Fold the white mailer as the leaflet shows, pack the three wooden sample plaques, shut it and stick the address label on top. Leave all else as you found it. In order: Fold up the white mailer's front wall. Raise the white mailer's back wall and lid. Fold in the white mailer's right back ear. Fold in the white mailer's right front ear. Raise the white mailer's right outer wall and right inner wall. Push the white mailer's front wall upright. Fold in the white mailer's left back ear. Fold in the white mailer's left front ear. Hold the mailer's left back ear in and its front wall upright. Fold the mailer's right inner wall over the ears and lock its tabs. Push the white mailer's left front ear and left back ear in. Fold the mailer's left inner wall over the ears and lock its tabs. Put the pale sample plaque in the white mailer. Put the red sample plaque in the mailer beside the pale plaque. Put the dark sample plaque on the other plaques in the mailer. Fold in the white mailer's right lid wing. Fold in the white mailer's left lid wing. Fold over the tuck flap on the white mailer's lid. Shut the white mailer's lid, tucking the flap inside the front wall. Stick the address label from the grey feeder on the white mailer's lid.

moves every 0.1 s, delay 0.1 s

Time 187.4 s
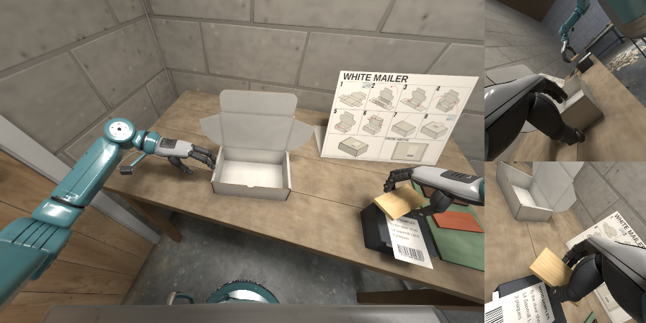C551 R595595299499600503460497592051t514513624i521578625m504579625e635536211 L469606329547588499412547502072t515497625i521410626m504410626e402587267 E500552

R447500522501482500500
R447500522501482500500
R448501522500482501500
R448500522500482501500
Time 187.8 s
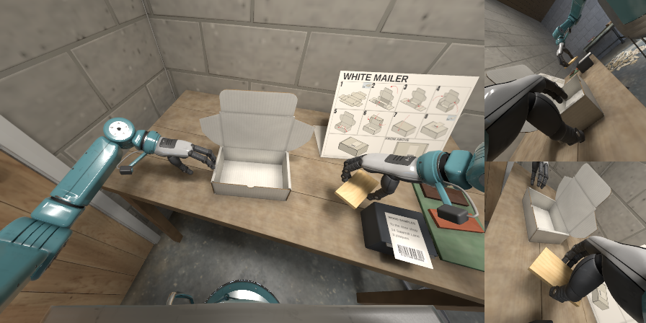C551 R570595309498600502435497576051t514513624i521578625m504579625e637538243 L468606329547588499412547502072t515497625i521410626m504410626e401587267 E500552

R448500522500482500500t502519498i500488499e483503562
R447500522500482500500e478501561
R447500522501482501500e472501558
R448501522501482501500
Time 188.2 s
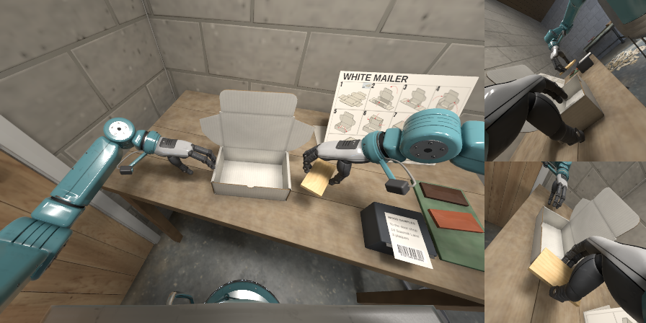C551 R551595317498600501419498559051t514513624i521579625m504579625e630539262 L468606329547588499412547502072t515497625i521410626m504410626e401587268 E500552

R448500523500482501500
R448500522500482500500
R448501522501482500500
R450504521501483500500e454505537
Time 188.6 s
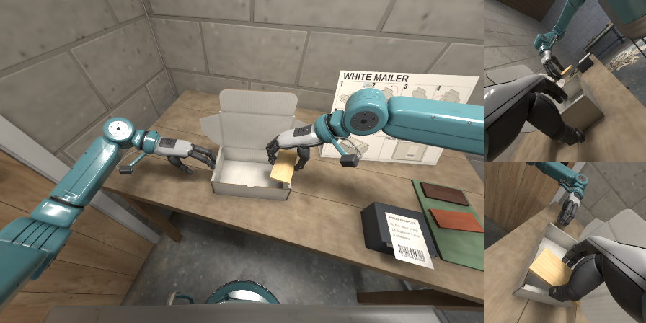C551 R525595327497600500405497532051t514513624i521579625m504579625e610541288 L468606328547588499412547502072t515497625i521410626m504410626e401587267 E500552

R453508519500485501500e454508531
R461518515500488501500e460514522
R470531510501492500500e467520514
R480541506e476523507
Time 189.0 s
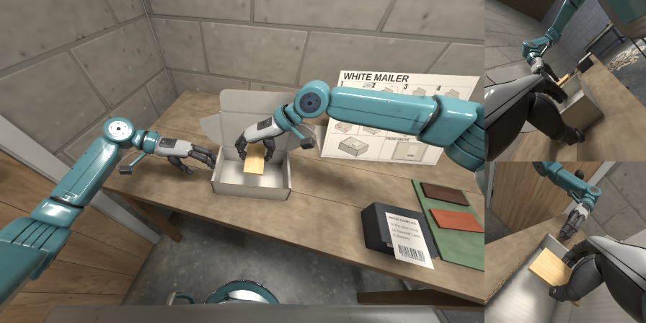C551 R509599334497600499401497513051t514513624i521579625m504579625e596544297 L468606328547588499412547502072t515497625i521410626m504410626e402587267 E500552

R487545503e483524502
R493541501e489522499
R497532500e493517498
R499524500e495513498
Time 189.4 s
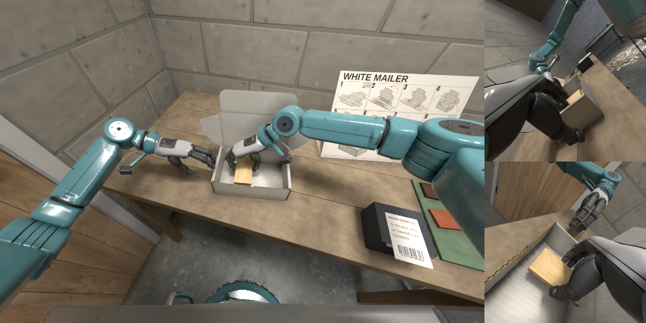C551 R502618336497600500401497510051t514513624i521579625m504579625e586556299 L468606329547588499412547502072t515497625i521410626m504410626e402587267 E500552

R500519500e497510499
R500511500
R500504500
hold
